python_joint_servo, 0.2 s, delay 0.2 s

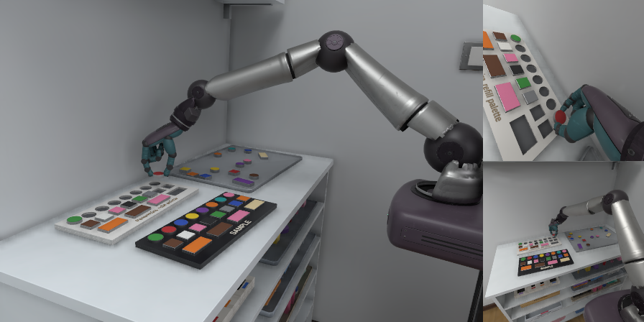R joints 3 57 31 60 -13 34 -23, 728 210 51, 0 0 -100, 77 63 0, 14, tips 15 25 124, 16 65 125, 7 44 66, -10 41 58, -21 40 53. Torso joints 574. Base. Camera 36 931 362, 50 -83 -27, -85 -53 5
arm.servo_j([0.056, 0.988, 0.546, 1.055, -0.222, 0.594, -0.406])
arm.gripper.move(0.014)
arm.move_thumb(0.015, 0.025, 0.124)
arm.move_index(0.016, 0.065, 0.125)
arm.move_middle(0.007, 0.044, 0.066)
arm.move_ring(-0.010, 0.041, 0.058)
arm.move_little(-0.021, 0.040, 0.053)
torso.move(0.574)
base.move(0.000, 0.000, 0.000)

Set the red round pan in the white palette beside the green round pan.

arm.servo_j([-0.122, 1.035, 0.517, 0.917, -0.243, 0.661, -0.344])
arm.gripper.move(0.000)
arm.move_thumb(0.016, 0.036, 0.122)
arm.move_index(0.017, 0.054, 0.122)
arm.move_middle(0.007, 0.044, 0.063)
arm.move_ring(-0.010, 0.042, 0.056)
arm.move_little(-0.021, 0.041, 0.051)
